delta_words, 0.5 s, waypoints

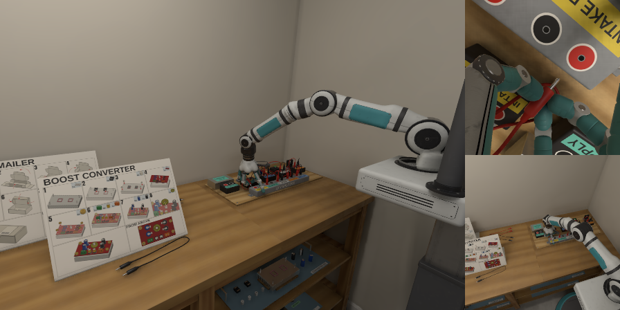R 114 528 1267, 10 98 15, -94 14 -32, 10, tips 0 -13 132, 102 -33 138, 8 11 133, -7 11 133, -101 -33 138. Base. Camera 570, 1 28 96, 100 -4 0

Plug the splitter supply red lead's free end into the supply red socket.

R right 7 up 6 near 18 tipaway 0 close 4t500502499i500500500m499497498r501498498l500500500 B500500500
